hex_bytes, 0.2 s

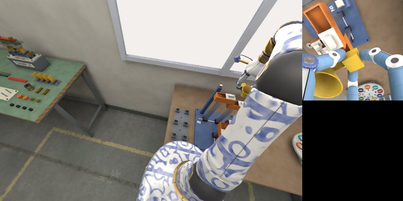R 456 454 404, 1 100 -1, 93 -1 36, 27, tips 0 -21 146, 18 11 146, -20 12 146. Base. Camera 815, 0 82 57, 100 0 0

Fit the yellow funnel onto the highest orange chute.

9636A678D80580E86FEA3800800800800800800800800800800800800
